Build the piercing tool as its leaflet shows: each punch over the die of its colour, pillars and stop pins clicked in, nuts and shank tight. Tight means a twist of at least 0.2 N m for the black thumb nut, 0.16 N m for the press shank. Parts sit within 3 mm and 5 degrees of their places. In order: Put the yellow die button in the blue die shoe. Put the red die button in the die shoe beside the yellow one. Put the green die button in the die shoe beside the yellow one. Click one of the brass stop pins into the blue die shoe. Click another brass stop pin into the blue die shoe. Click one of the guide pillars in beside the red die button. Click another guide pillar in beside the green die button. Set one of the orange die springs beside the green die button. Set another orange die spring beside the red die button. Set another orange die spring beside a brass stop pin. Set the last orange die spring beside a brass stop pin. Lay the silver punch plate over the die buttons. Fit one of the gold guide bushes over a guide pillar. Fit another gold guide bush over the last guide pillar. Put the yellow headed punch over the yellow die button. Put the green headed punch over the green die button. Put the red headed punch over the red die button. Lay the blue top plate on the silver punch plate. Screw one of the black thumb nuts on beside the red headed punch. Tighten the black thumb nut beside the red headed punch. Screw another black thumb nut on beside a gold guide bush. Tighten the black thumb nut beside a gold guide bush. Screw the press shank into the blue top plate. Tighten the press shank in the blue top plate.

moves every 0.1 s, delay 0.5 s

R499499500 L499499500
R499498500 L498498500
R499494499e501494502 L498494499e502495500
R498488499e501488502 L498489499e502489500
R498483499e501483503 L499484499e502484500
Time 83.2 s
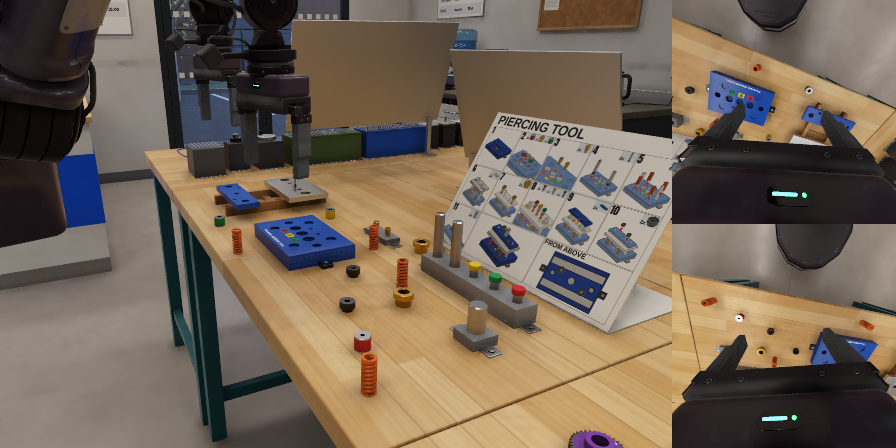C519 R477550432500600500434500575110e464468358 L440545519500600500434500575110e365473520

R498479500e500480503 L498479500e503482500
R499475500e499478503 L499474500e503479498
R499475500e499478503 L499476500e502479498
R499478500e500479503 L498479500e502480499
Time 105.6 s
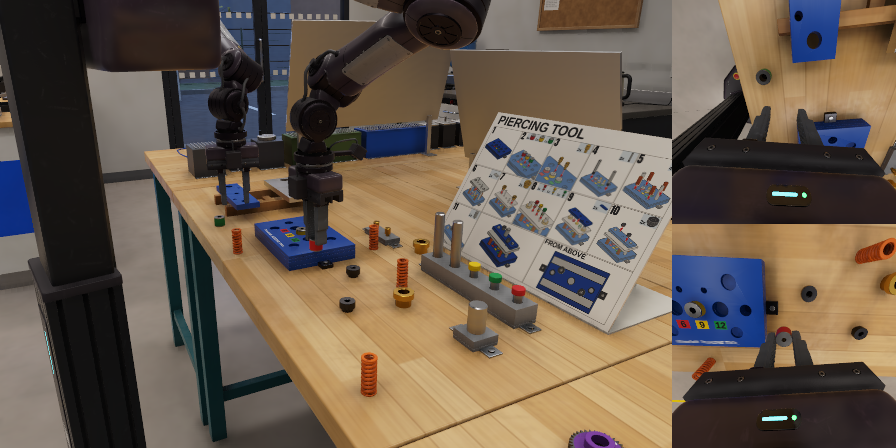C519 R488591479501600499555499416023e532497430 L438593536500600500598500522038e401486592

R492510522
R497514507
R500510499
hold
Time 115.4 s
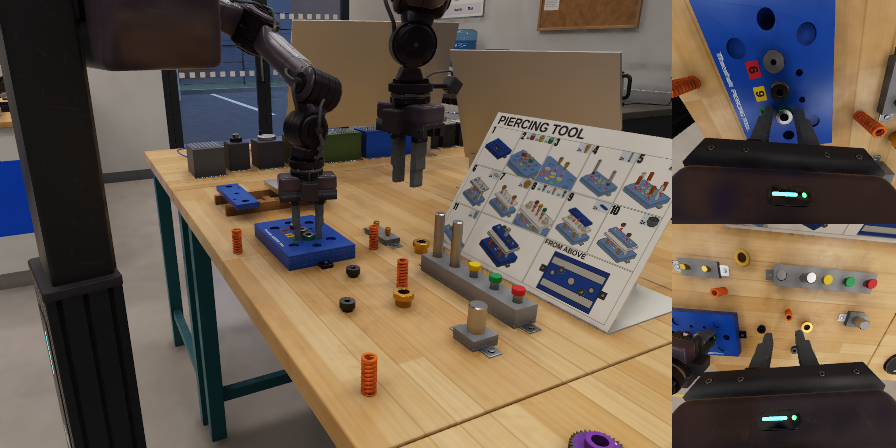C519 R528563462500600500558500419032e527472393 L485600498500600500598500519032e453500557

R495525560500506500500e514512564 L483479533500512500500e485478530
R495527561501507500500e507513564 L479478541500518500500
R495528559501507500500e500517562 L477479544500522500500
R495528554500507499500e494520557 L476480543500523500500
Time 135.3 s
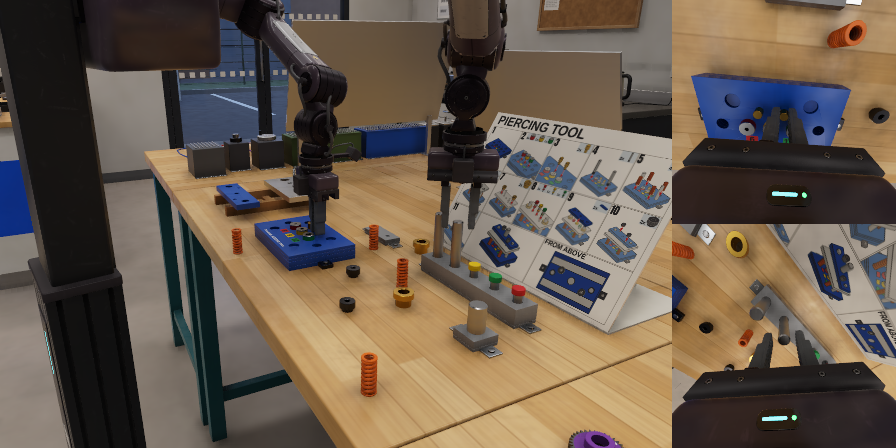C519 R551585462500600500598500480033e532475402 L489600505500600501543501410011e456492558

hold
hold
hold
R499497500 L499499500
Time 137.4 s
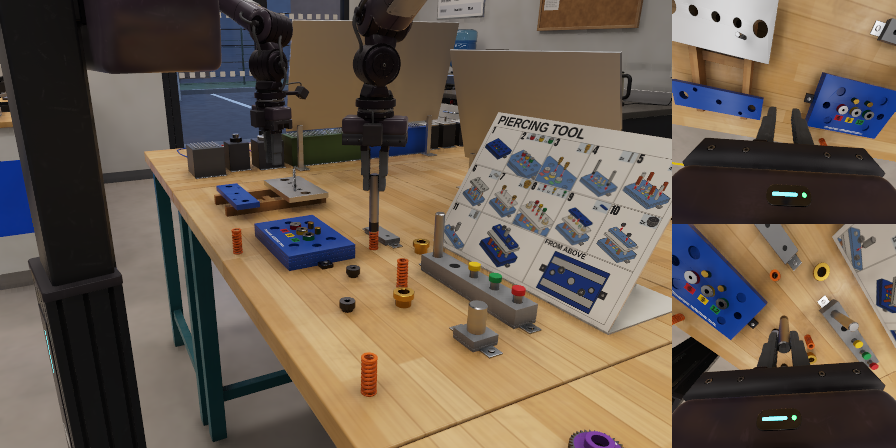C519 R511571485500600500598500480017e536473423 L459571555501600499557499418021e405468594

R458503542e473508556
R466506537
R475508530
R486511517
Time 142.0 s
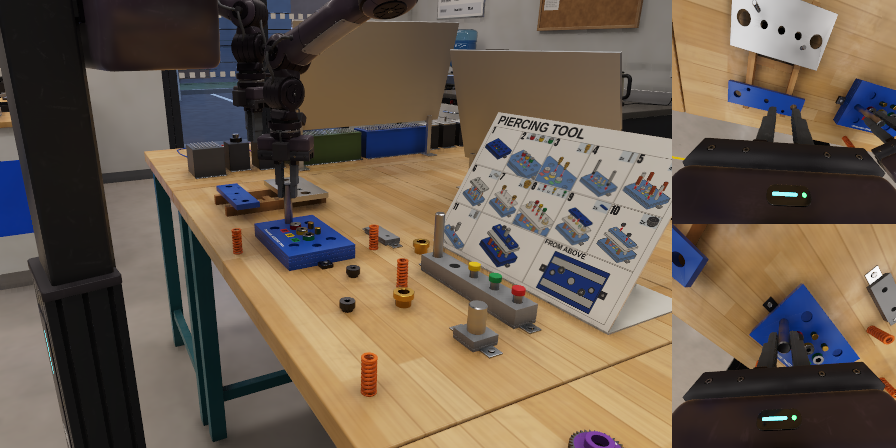C519 R473586523500600500598500480017e518485474 L449564572500600499559499419021e384466593

hold
hold
R500499499
hold
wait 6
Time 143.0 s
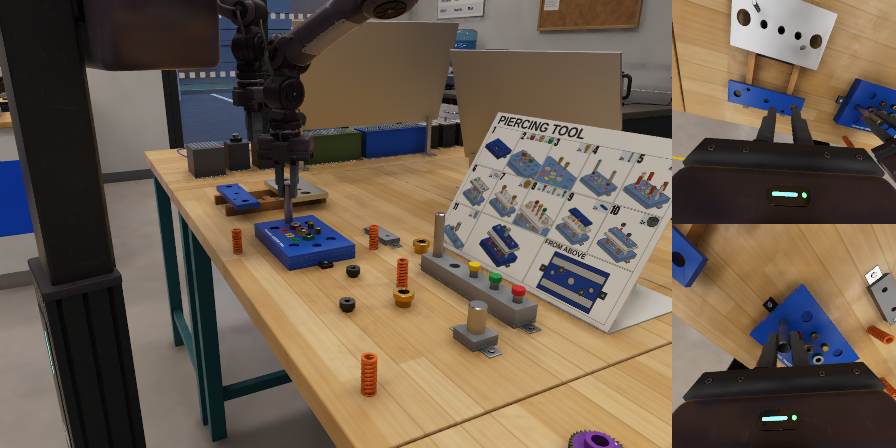C519 R473586523500600500598500480017e518485475 L449564572500600499559499419021e384466593

R500499498500500500510
R500499498500500500509
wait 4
R499498499
R499489499
R500480498
R503475497
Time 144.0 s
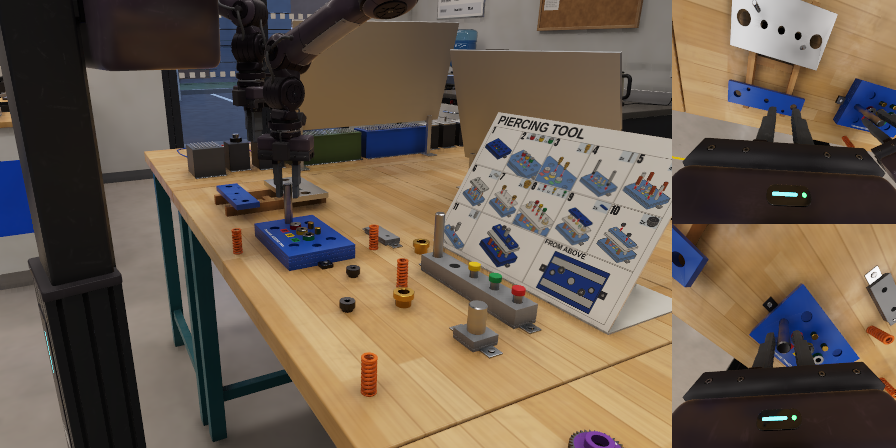C519 R473586523500600500598500480026e519484474 L449564572500600499559499419021e384466593

R509476492500500500506
R523481483
R538487473
R549491467
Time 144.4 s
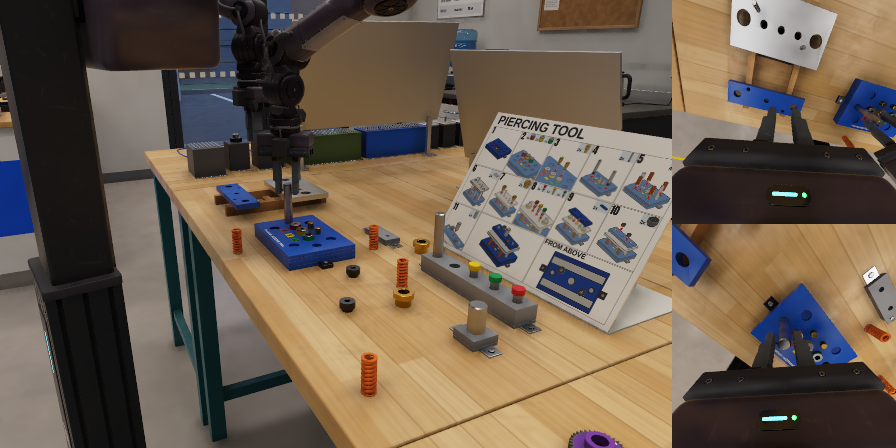C519 R473580522500600500598500480026e519482474 L449564572500600499559499419021e384466593

R554494463
R555496462499500500500
R555496462
R555497462e508489448
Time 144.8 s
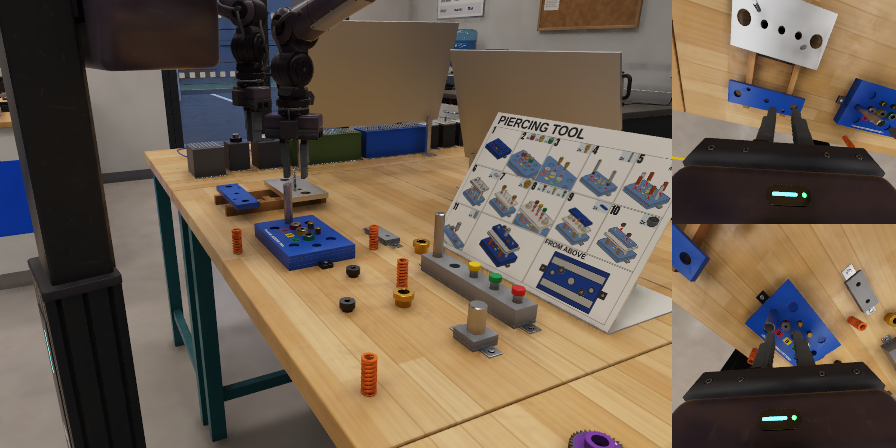C519 R485573514500600500598500480032e527476464 L449564572501600499559499419021e384466593

R556497462e504488449
R556498463
R554500463
R551502465
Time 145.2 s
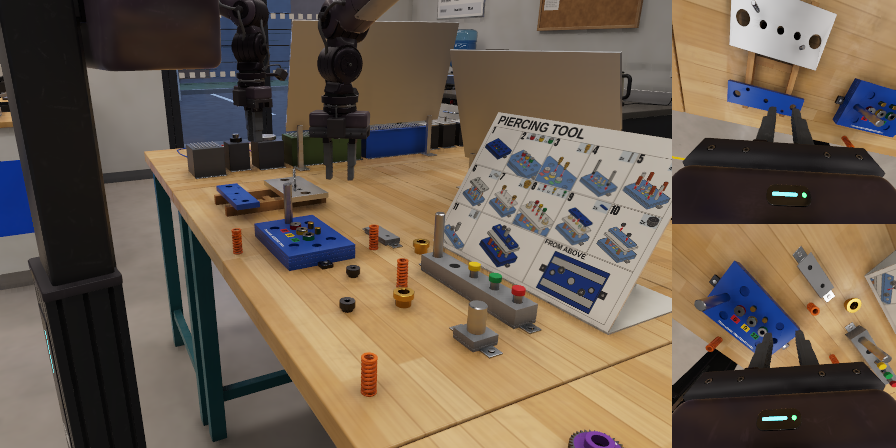C519 R510571498500600500598500480032e535471440 L449564572500600499559499419021e384466593

R545505469
R530509479
R514511489
R504507496
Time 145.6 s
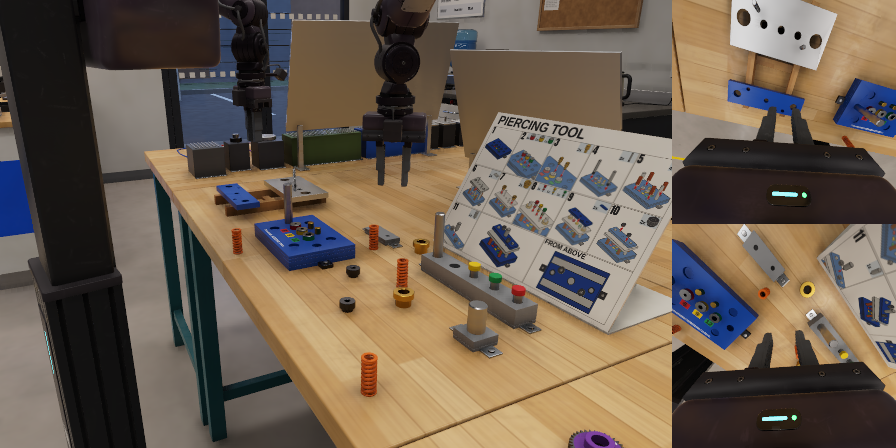C519 R531571484500600500598500480032e535468418 L449564572500600499559499419021e384466593

hold
R499499500
hold
hold
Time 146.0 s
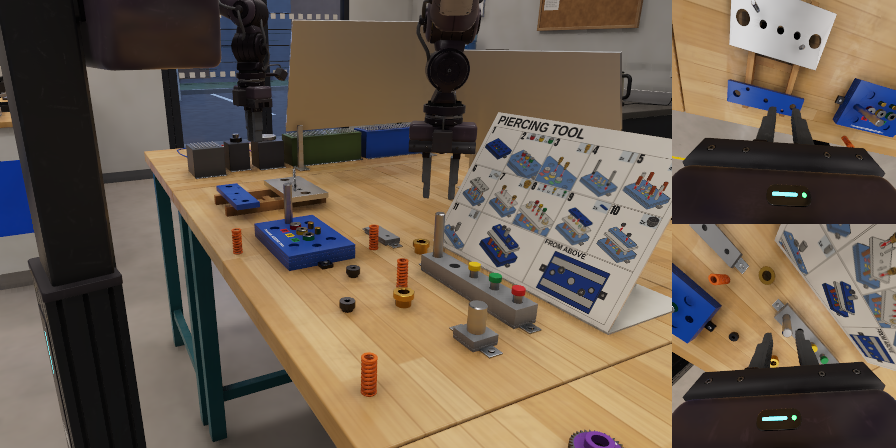C519 R546574474500600500598500480032e534469411 L449564571500600499559499419021e384466593

hold
hold
R498499500
R498499501
hold
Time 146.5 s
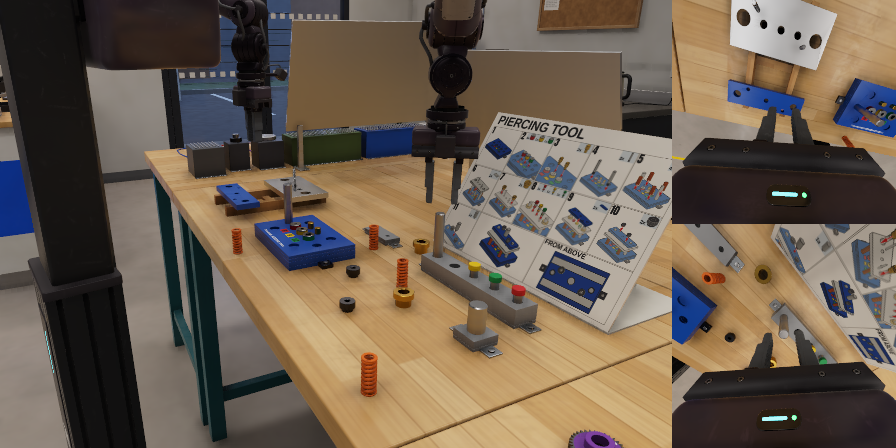C519 R546575474500600500598500480032e534469411 L449564572500600499559499419021e384466593

hold
R499501498
R498506497
R498513495500501500500
R498517496
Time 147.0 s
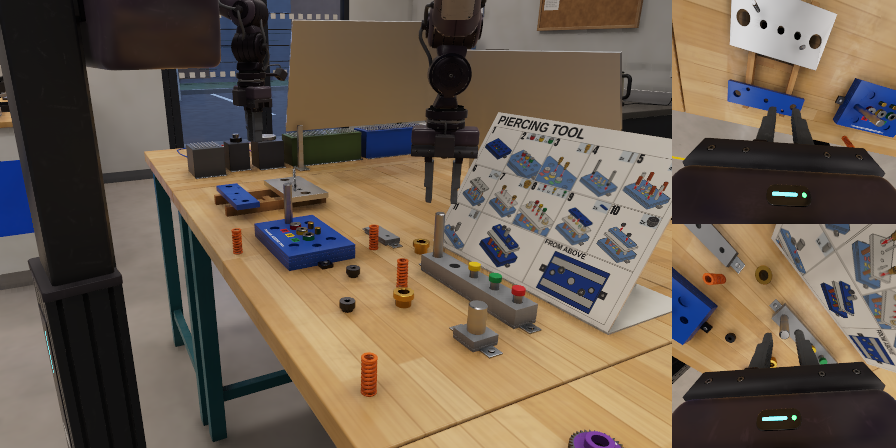C519 R546575475500600500598500480032e534469411 L449564572500600499559499419021e384466593

R499519498
R500518500e502506510
R499516500501500500468
R499509499
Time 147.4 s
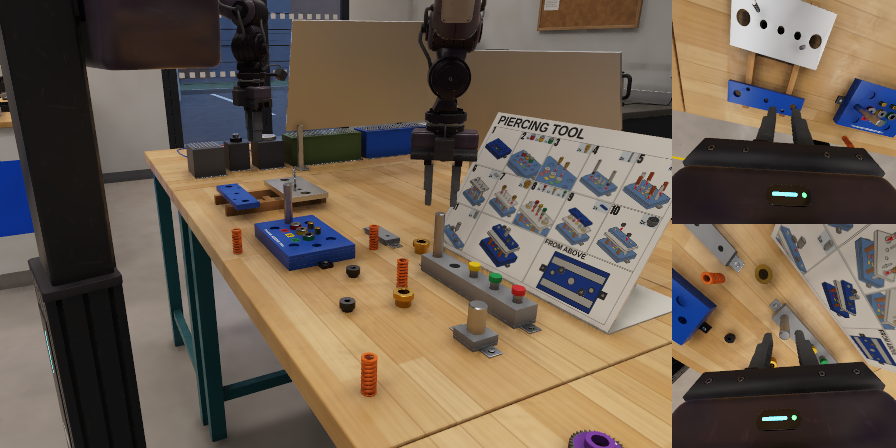C519 R545579473500600499598500479032e534471411 L449564572500600499559499419021e384466593

hold
R499500499
hold
hold
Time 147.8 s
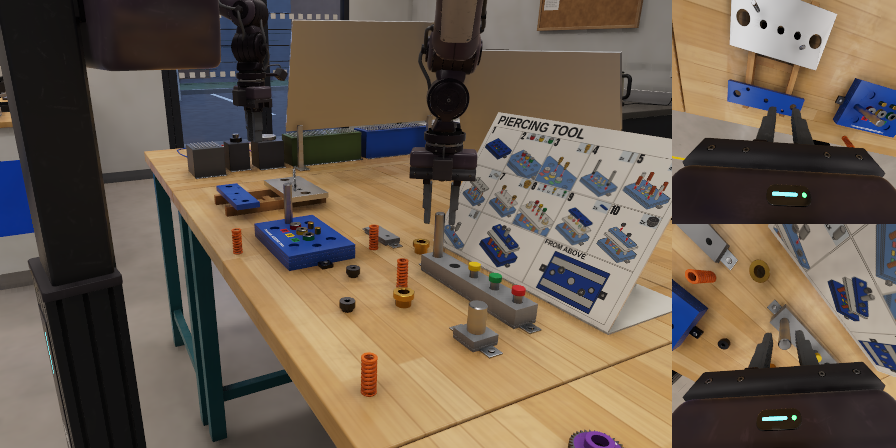C519 R545586474500600500598500479032e535474414 L449564572500600499559499419021e384466593

R499498499
R499489499
R499479500
R498472500
R496470500
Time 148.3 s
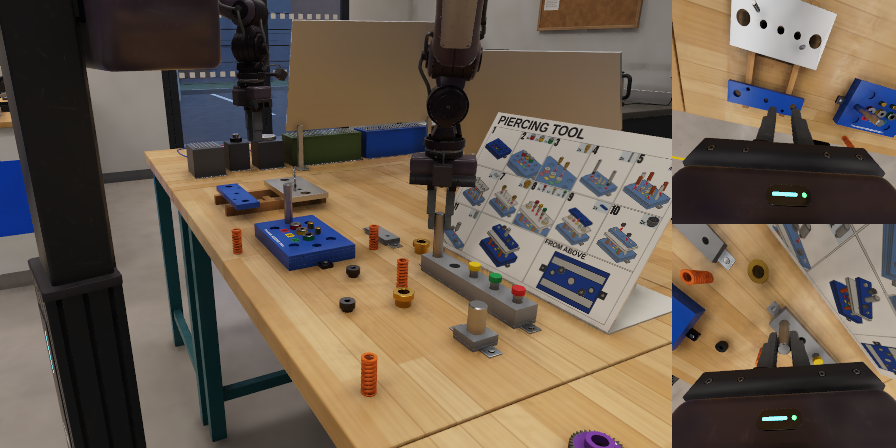C519 R545587473500600500598500479017e535474413 L449564572500600499559499419021e384466593

R486475503
R473483506
R457489511
R444493515e504497520
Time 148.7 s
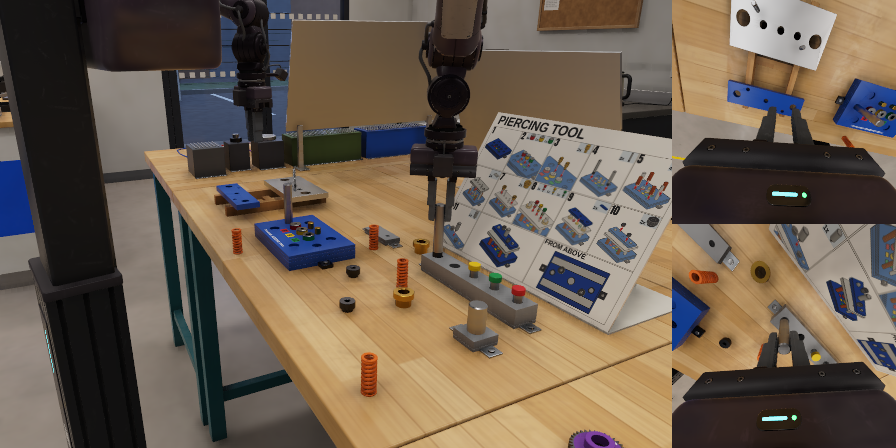C519 R545580473500600500598500479017e534471411 L449564572500600499559499419021e384466593

R438496516
R437498517
R436500516
R439502515
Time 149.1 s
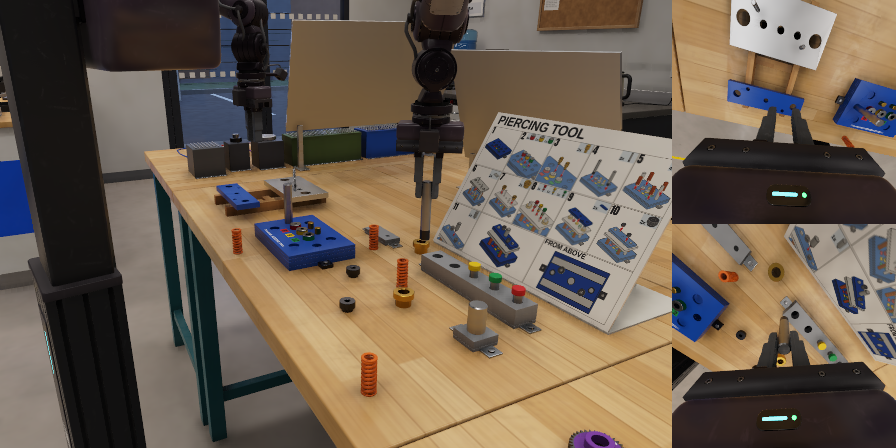C519 R534572477500600500598500479017e534469410 L449564572500600499559499419021e384466593

R449506512
R461510509
R478513505
R492515501
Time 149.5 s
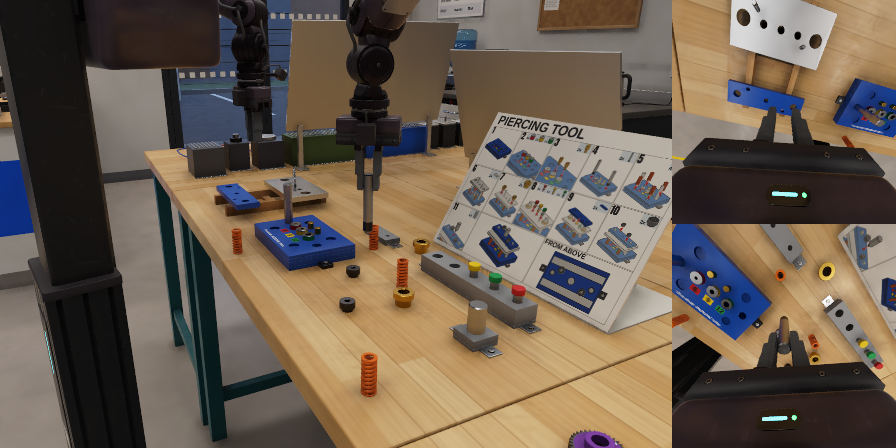C519 R507571484500600500598500479017e536470425 L449564572500600499559499419021e384466593

R499510498
R501503497500500500500
R500499498
hold
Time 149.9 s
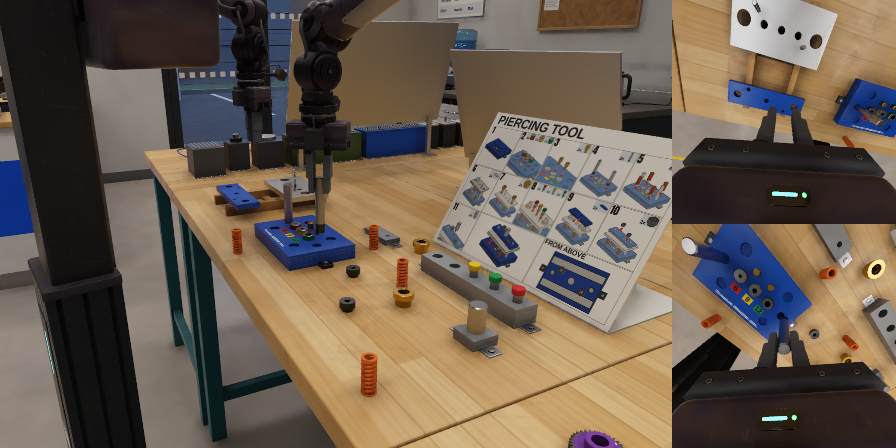C519 R489576489500600500598500479017e535476440 L449564572500600499559499419021e384466593

hold
hold
hold
hold
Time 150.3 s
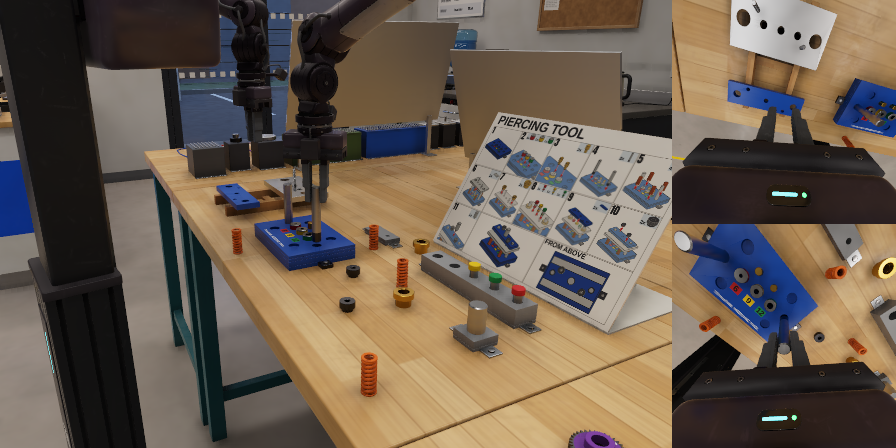C519 R489578489500600500598500479017e535478440 L449564572500600499559499419021e384466593

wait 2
R500499498
hold
R500499498
hold
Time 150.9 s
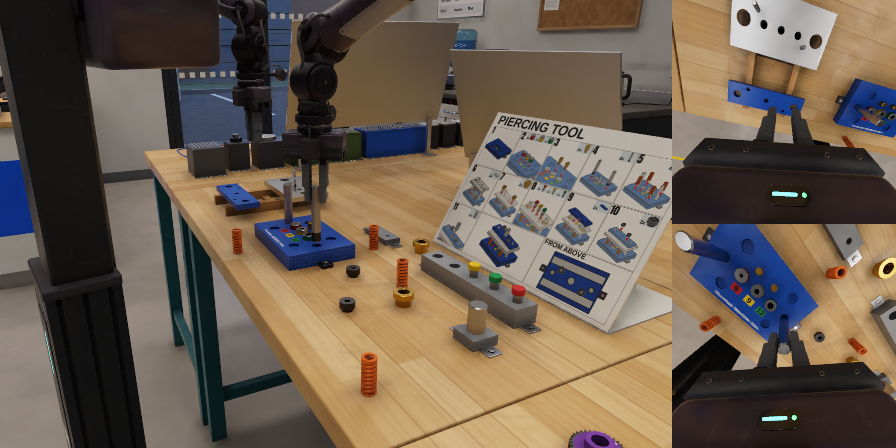C519 R489578489500600500598500479017e535478440 L449564572500600499559499419021e384466593

hold
Re499497503
R500501499
R500503500
R499505500
R499505499
R500504498
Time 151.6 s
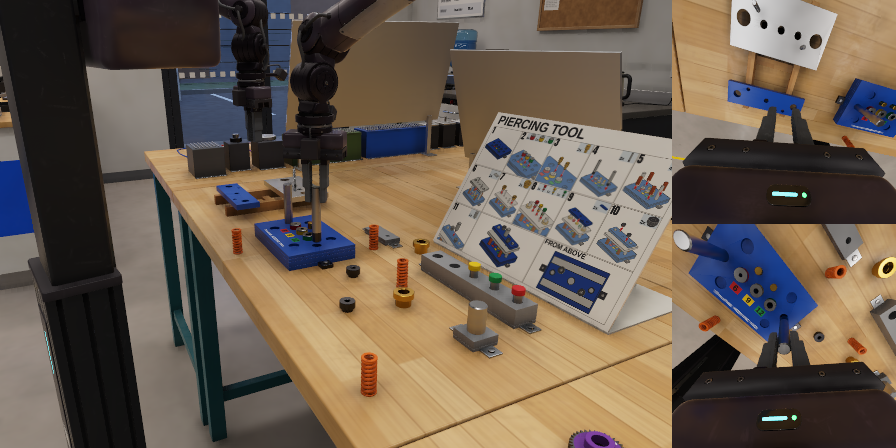C519 R489579489500600500598500479017e535477440 L449564572500600499559499419021e384466593

R500504498
R500505499
R500505499
R500505499
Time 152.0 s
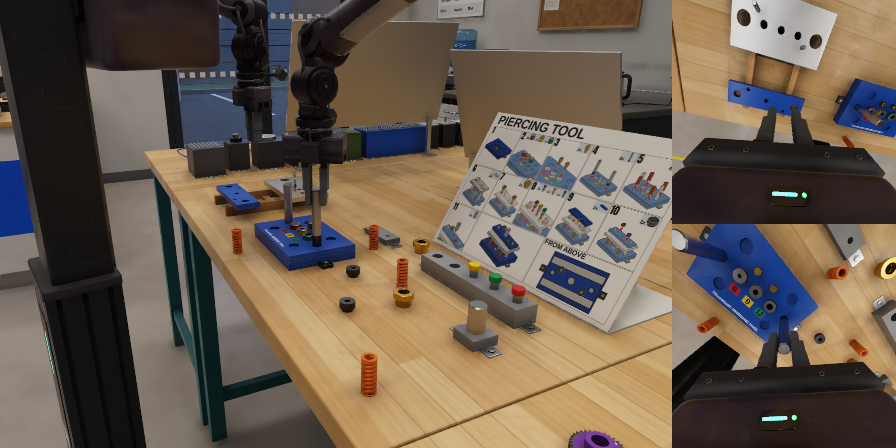C519 R489581489500600500598500479017e535479441 L449564572500600499559499419021e384466593

R500505499
R500504498
R500504498
R499505499
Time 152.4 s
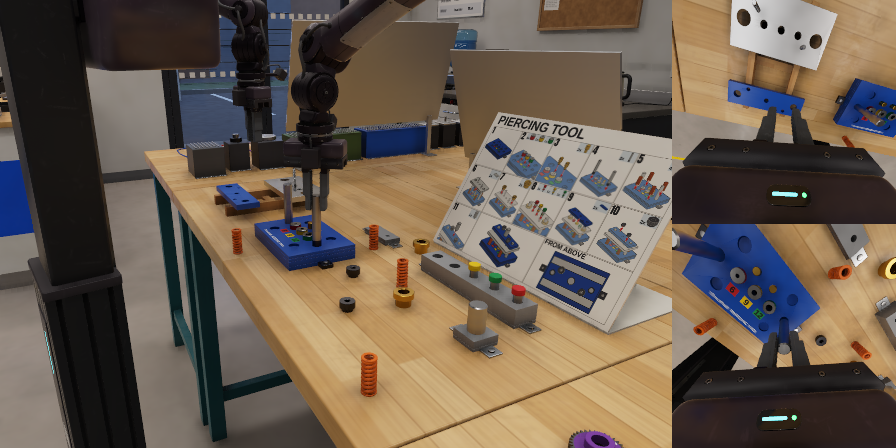C519 R489583489500600500598500479017e535480441 L449564572500600499559499419021e384466593

R499505499
R500506498
R500509498
R500511499
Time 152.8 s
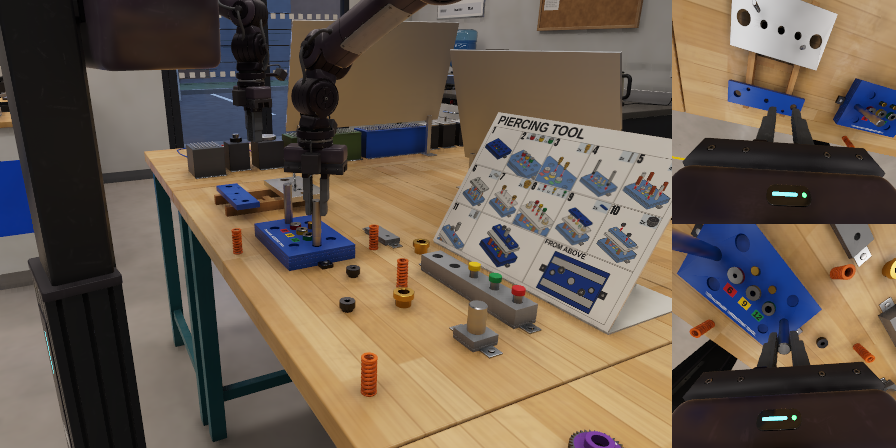C519 R489586489500600500598500479017e534481441 L449564572500600499559499419021e384466593

R500499499
hold
hold
hold
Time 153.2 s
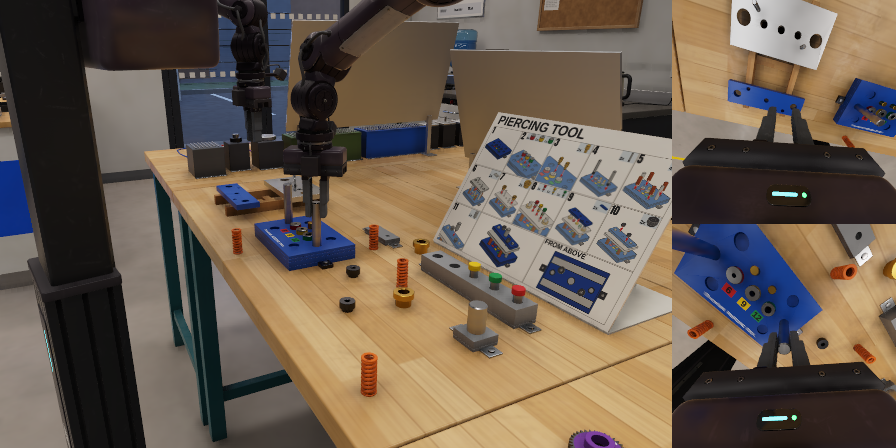C519 R489586489500600500598500480017e534482442 L448564572501600499559499419021e384466593

hold
hold
R500501499
R500502499
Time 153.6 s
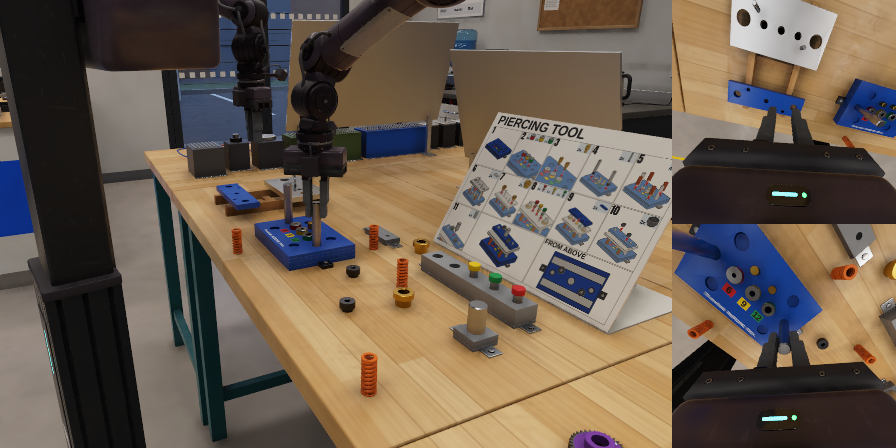C519 R489586489500600500598500480017e534482441 L449564572500600499559499419021e384466593

hold
hold
R500499499500500500500
hold
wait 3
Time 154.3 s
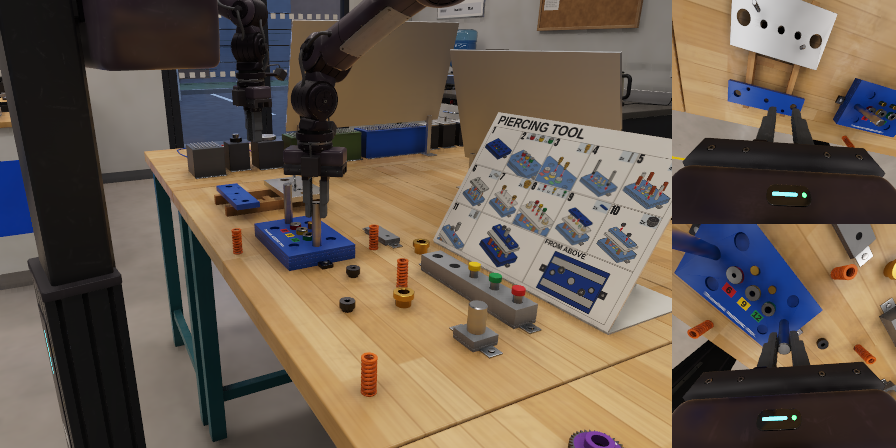C519 R489586489500600500598500480017e534482442 L449564572500600499559499419021e384466593

hold
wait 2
R499499499500500500510
R499499499500500500509
hold
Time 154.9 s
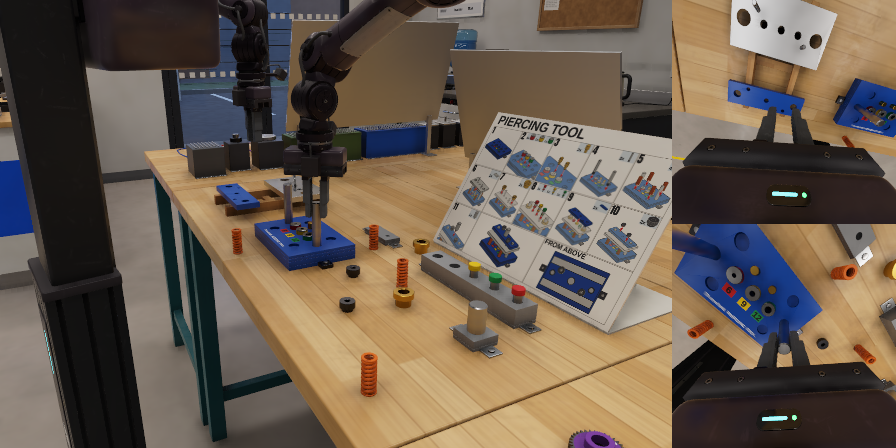C519 R489586489500600500598500480017e534482441 L449564572500600499559499419021e384466593

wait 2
R500500498
R500498498 L499500496500500500513
R500490498 L500502487
R500482498 L500505474501500500500
R500477496 L500508458
R502477490500501500508 L500511445501501500500
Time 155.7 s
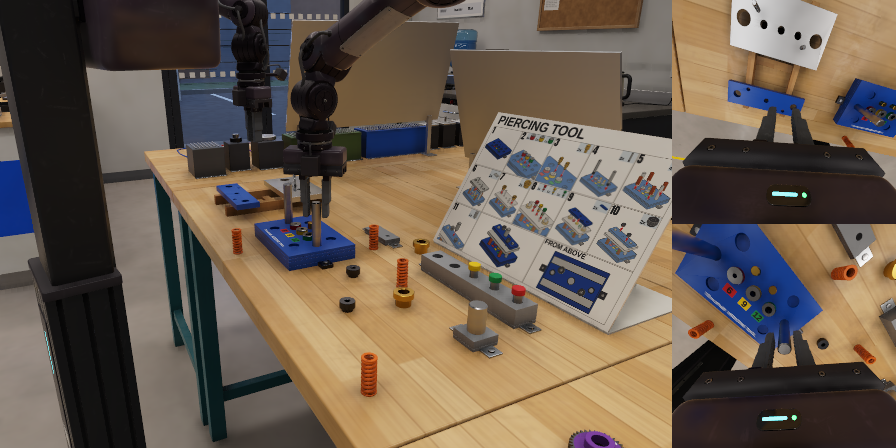C519 R489586489500600500598500480026e534482442 L449564572500600499559499419021e384466593

R504485478500503500500 L500513438
R506494465500505500500 L500514434500501500500e561512494
R509500452500508500500 L500515433499502500500e567514487
R511503444500512500500 L500515435e568520478
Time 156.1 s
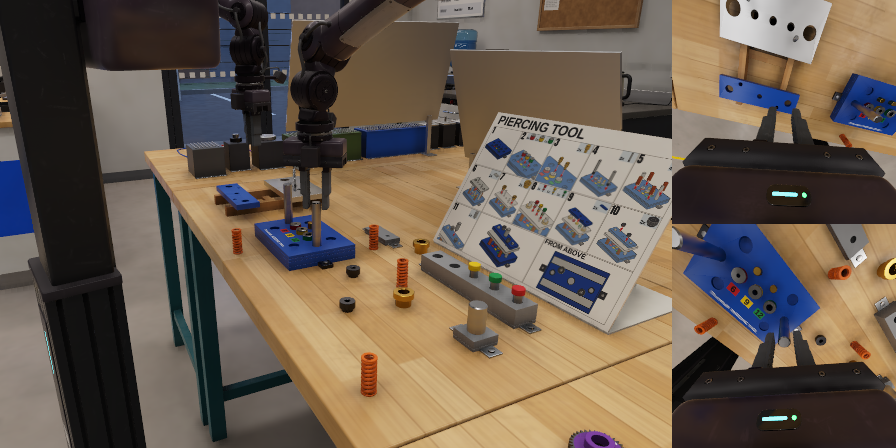C519 R489578488500600500598500480026e535478440 L449567558500600500558500419034e390467594

R510504441500514500500 L499516435500501500500e567528470
R509505441500515500500 L499518436500501500500
R509506443500515500500 L499521442
R509506445500516500500 L499523451
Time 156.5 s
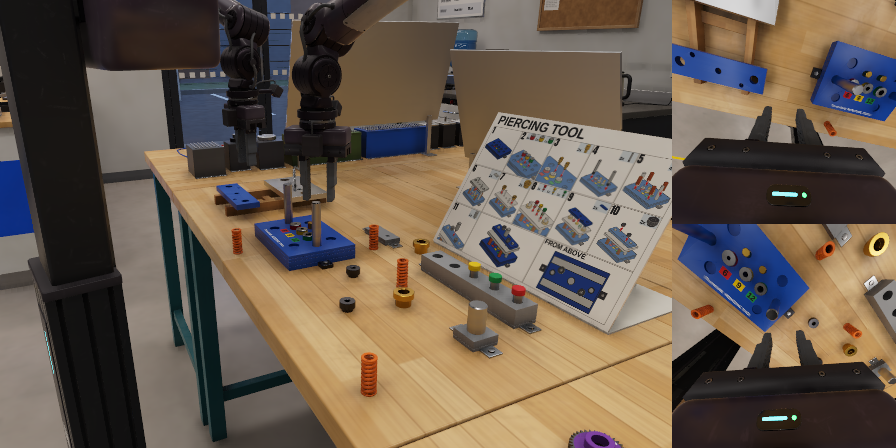C519 R492575475500600500596500472034e536475424 L449573534500600500557500418034e416472591

R508506449500516500500 L498523469
R507506450499515500500 L498521486
R508506448499515499500e434489455 L498514497
R510507445499516499500e435484465
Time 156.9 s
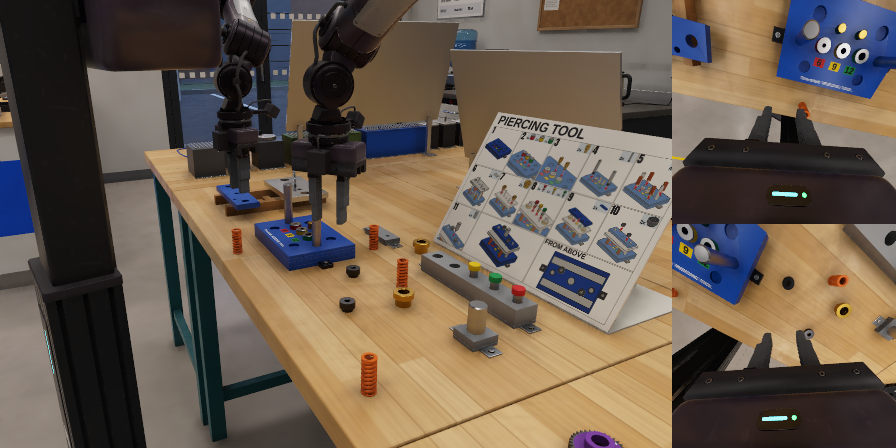C519 R498578446500600501586501449034e525475389 L449583504500600500556500417034e443486575

R511508442499515500500e438485476
R510508443500513500500e445488484 L500499500500501500500
R508508448500511499500
R507508454500508500500
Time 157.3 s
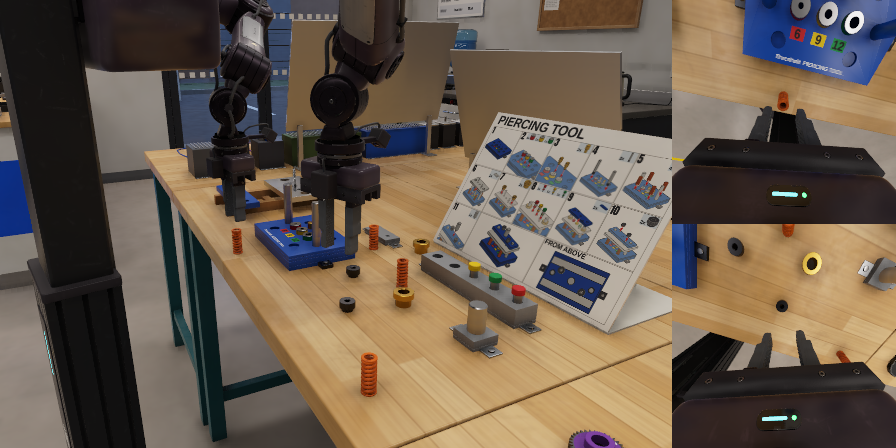C519 R501581426500600500574501432034e497473362 L449590497500600500556500417034e449494566

R507507462500505500500
R505508468e490497499
R503511476e495501499 L498500501
R502513484
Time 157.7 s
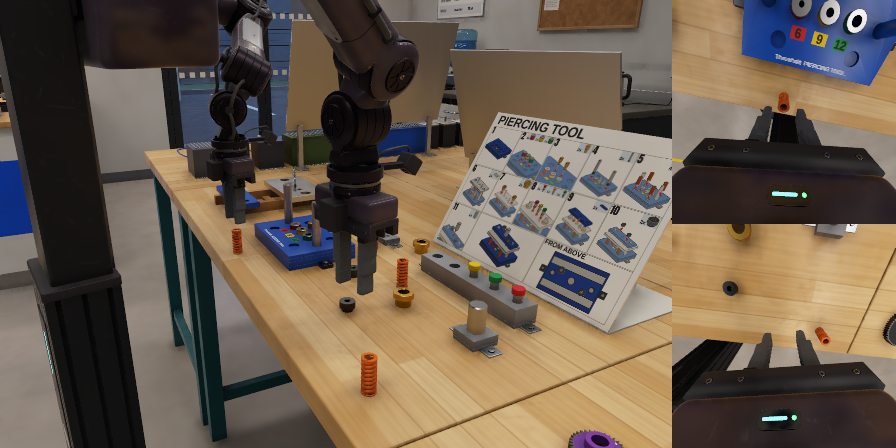C519 R505585401500600500558500419034e473467354 L449591497500600500555500416034e449494566

R501509492
hold
hold
R498499500
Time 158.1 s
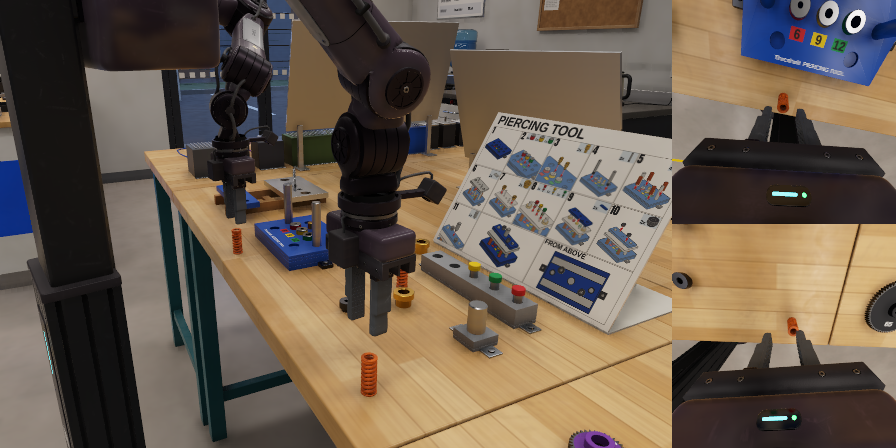C519 R508590386500600500555500416034e468465353 L449590498500600500555500416034e449494566

hold
hold
hold
hold
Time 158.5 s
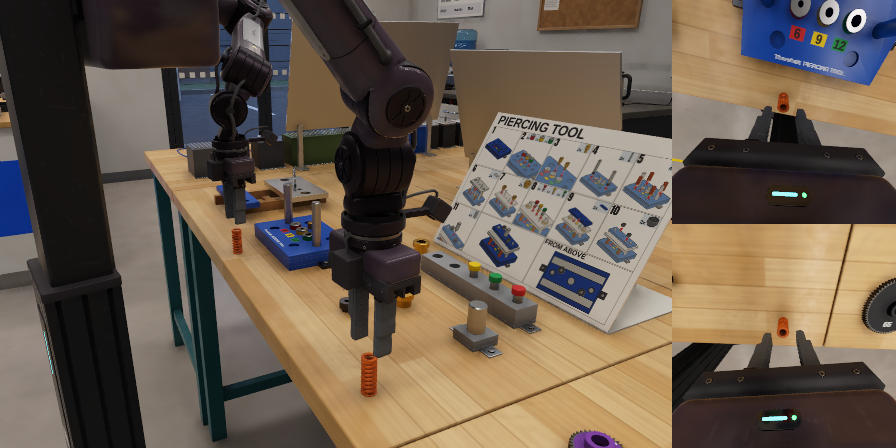C519 R509591385500600500555500416034e470466353 L449591498500600500555500416034e449494566

R499499502
R498499503 L498500502
hold
hold
hold
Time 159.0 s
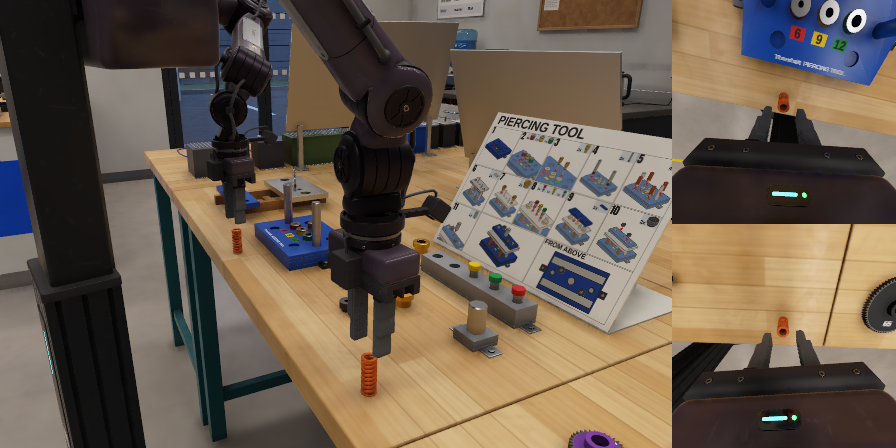C519 R509592385500600500555500416034e470466353 L449591498500600500555500416034e449494566

L498509500
L498519500500500499500
L498523501
L498521501500500500473
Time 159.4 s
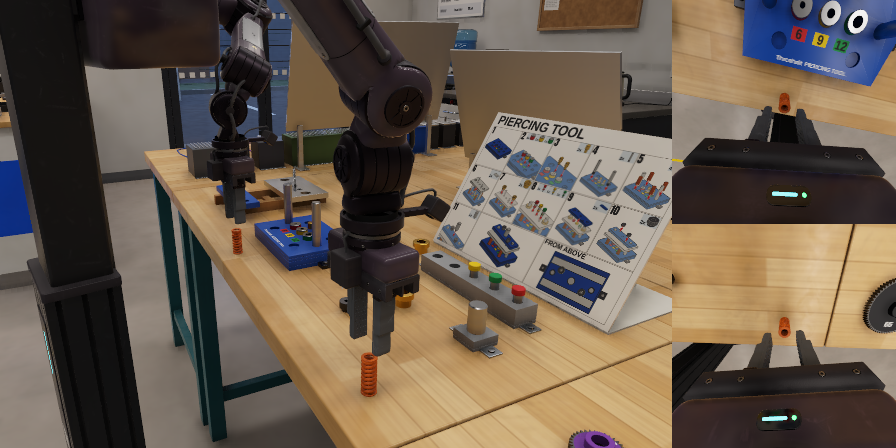C519 R509591385500600500555500416034e470466353 L449591498500600500555500416034e448494567

L499512501
hold
L499500500
hold
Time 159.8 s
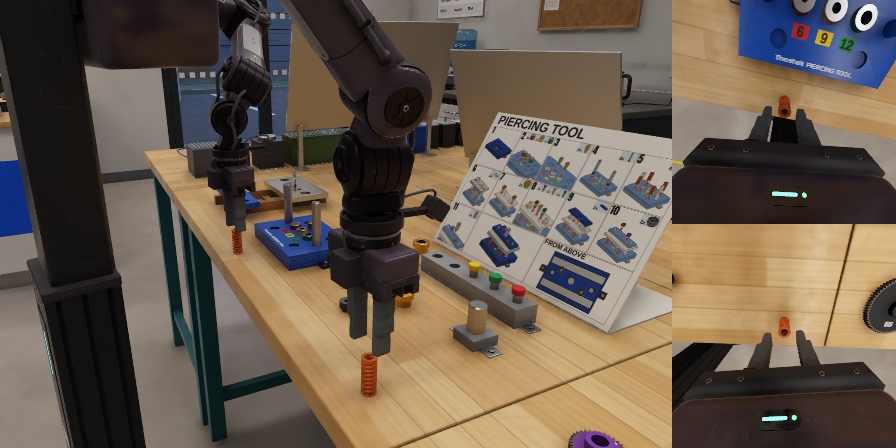C519 R509591385500600500555500416034e470466353 L448597498500600500555500416034e447498566

hold
L499498500
L501491499
L506482498
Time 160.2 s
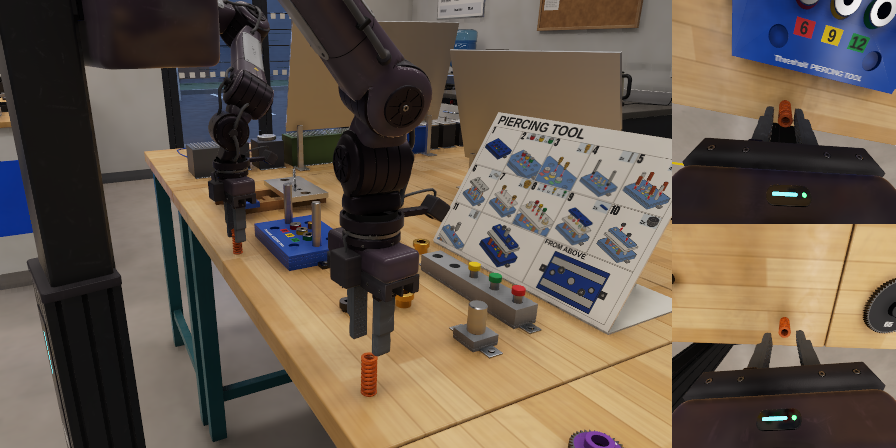C519 R509591385500600500555500416034e470466353 L448601498500600500555500416019e447499566

L521477493
L537475488
L548476485e522484482
L550481484e522485479
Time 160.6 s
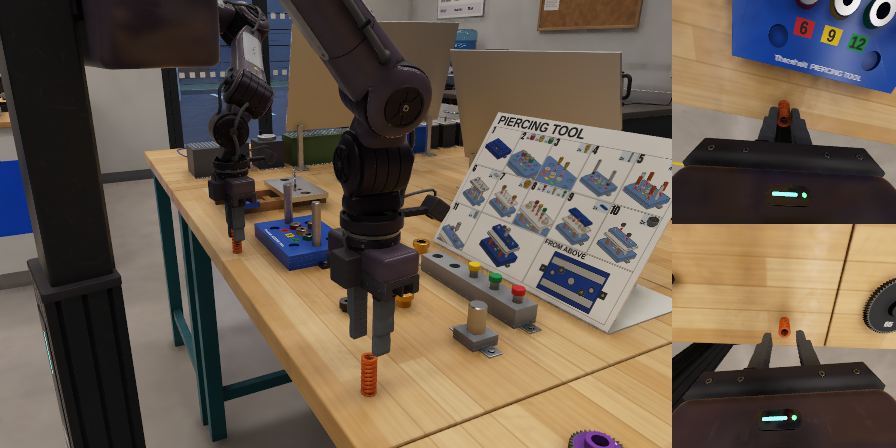C519 R509591385500600500555500416034e470466353 L449598498500600500555500416018e447499566

L542489486
L530498490
L515508495
L504514499
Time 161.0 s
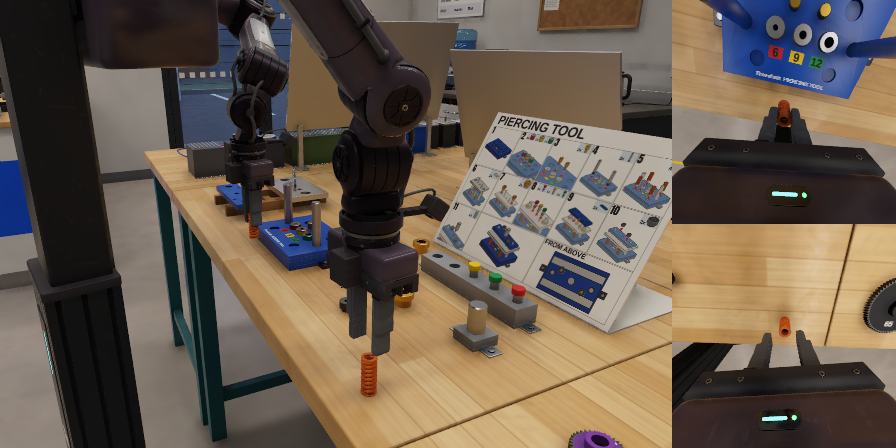C519 R509592385500600500555500416034e470466353 L467588492500600500555500416018e454493561

L499510501
L499503500
L499500500
hold
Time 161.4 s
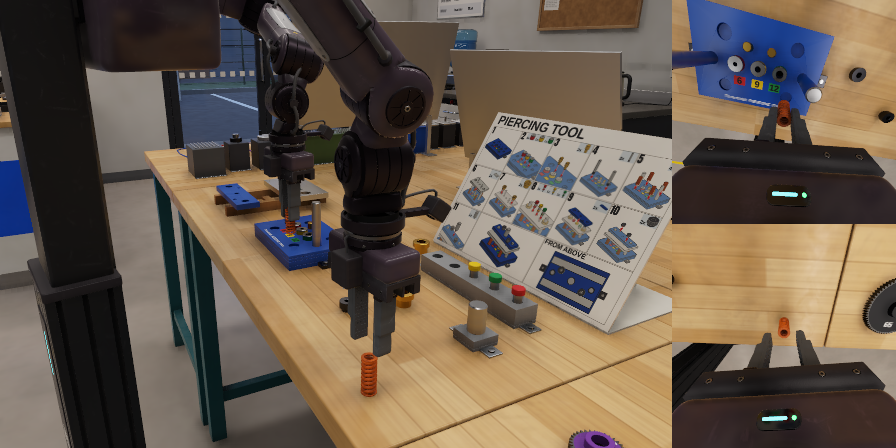C519 R509592385500600500555500416034e469466353 L478588489500600500555501417018e459491554

hold
hold
hold
hold
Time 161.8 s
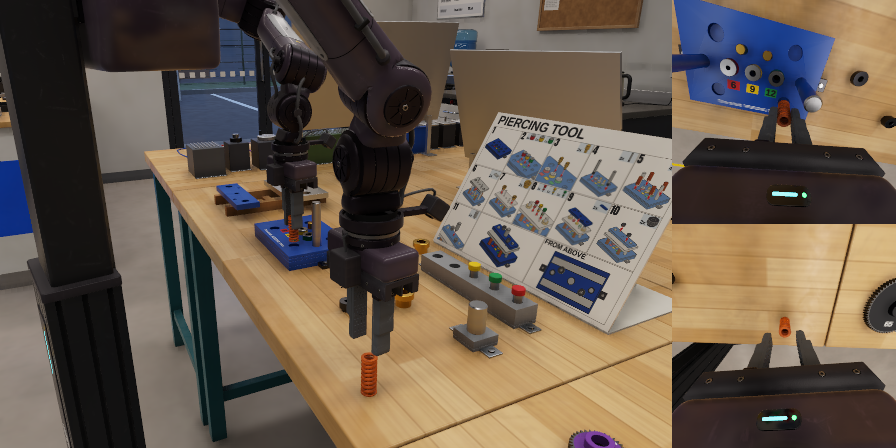C519 R508591385500600500555500416034e469466353 L478591489500600500555500416018e459493553

L499501501
L499503501
L499504501
L499505501
L498505501
L498505500
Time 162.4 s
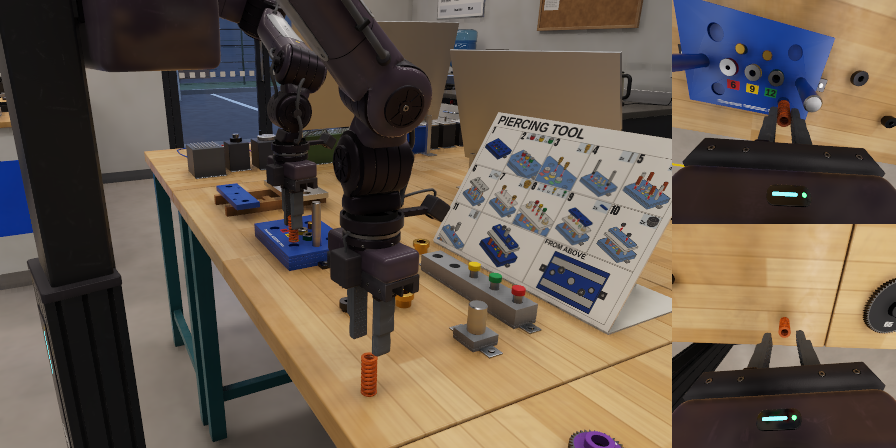C519 R509591385500600500555500416034e469466353 L478591489500600500555500416018e459493553

L499504500
hold
hold
R499508499
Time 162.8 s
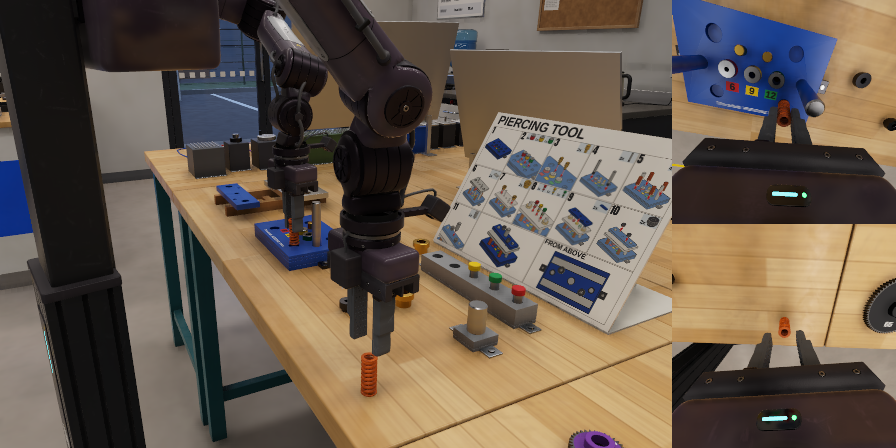C519 R509591385500600500555500416034e469466353 L478593489500600500555500416018e458494553

R499517499500500499500e521501503
R499520499e528501505
R499518500500499500473e528501506 L499500500500500500510
R499511500e517501504
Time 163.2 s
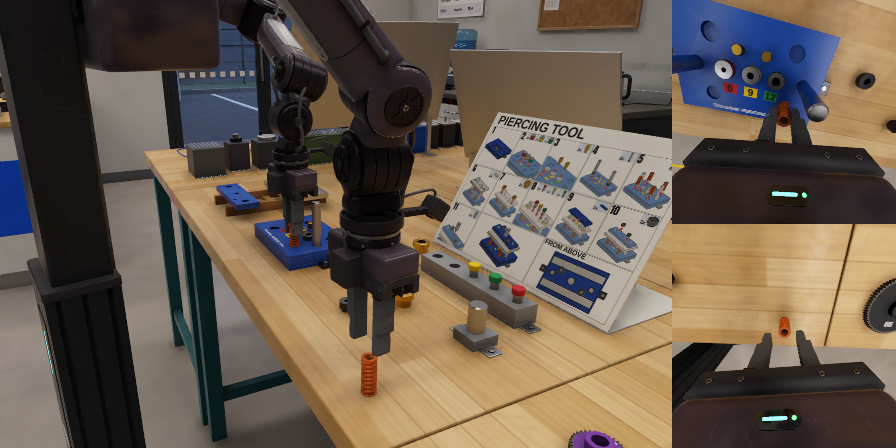C519 R509591385500600500555500416034e469466353 L478595489500600500555500416018e458494553

Re508500502
hold
hold
R499499501
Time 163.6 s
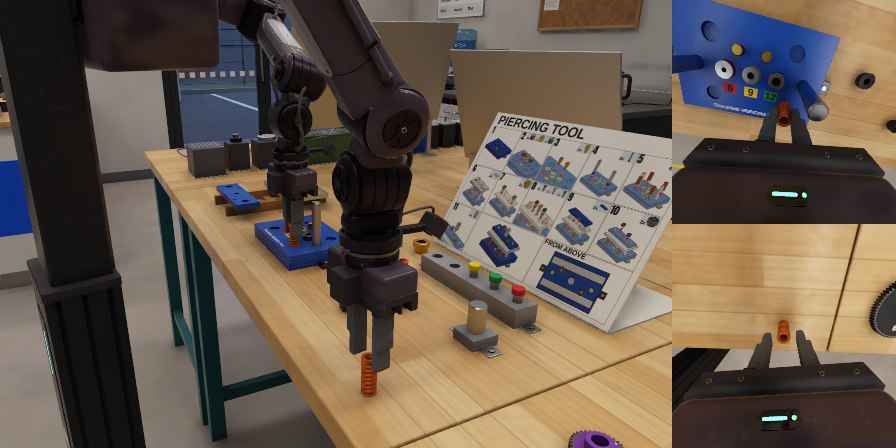C519 R508599385500600500555500416034e479467355 L478595489500600500555500417018e458494553

hold
hold
R499498501 L498498501
R497492504e499494500 L498488501
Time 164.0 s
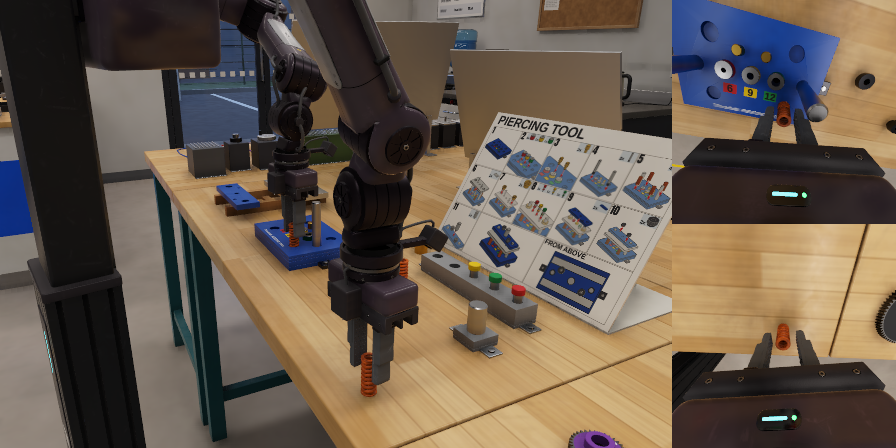C519 R508601385500600500556500417021e481467356 L478595489500600500555500417028e458494553

R494485511e500491501 L499477501
R489483527e501494501 L498471501499498499500e503482505
R484483542e505501501 L496469504500496500540e504474507
R481483554e519503506 L493466515500492500540e500464512
